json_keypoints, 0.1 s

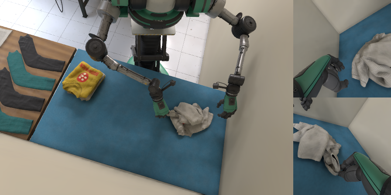R 563 19 57, -3 8 -100, 93 36 0, 0, tips 14 43 125, 24 52 126, 5 48 123, -13 47 122, -28 49 109. L 580 351 95, 0 0 -100, -100 0 0, 34, tips 15 -22 124, 21 -71 126, 4 -72 125, -12 -72 121, -28 -74 109. Base. Camera 827 -183 1031, -34 11 -93, 7 99 9
{"right": {"points": [566.4, 10.1, 176.4, 553.4, 15.7, 56.9, 572.1, 23.0, 56.9], "thumb": [14.0, 42.6, 124.5], "index": [23.5, 52.4, 126.3], "middle": [4.5, 47.6, 123.5], "ring": [-12.7, 47.3, 121.9], "little": [-27.6, 48.7, 109.2]}, "left": {"points": [579.6, 350.9, 214.6, 552.3, 350.7, 94.6, 606.7, 350.9, 94.6], "thumb": [14.7, -22.1, 124.3], "index": [21.0, -71.2, 125.5], "middle": [4.2, -71.7, 124.8], "ring": [-12.3, -72.1, 121.5], "little": [-27.7, -74.1, 109.0]}, "base": [0.0, 0.0, 0.000]}

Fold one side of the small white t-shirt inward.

{"right": {"points": [566.2, 10.0, 176.6, 553.1, 15.6, 57.0, 571.9, 23.0, 57.0], "thumb": [18.4, 71.9, 110.4], "index": [18.8, 32.9, 117.8], "middle": [4.8, 43.2, 121.2], "ring": [-12.7, 47.2, 121.9], "little": [-27.4, 49.3, 109.2]}, "left": {"points": [590.0, 349.7, 194.1, 562.6, 350.2, 74.2, 617.1, 349.0, 74.1], "thumb": [14.6, -22.5, 124.5], "index": [21.0, -70.8, 125.2], "middle": [4.2, -71.9, 124.8], "ring": [-12.3, -72.3, 121.5], "little": [-27.7, -74.0, 109.0]}}
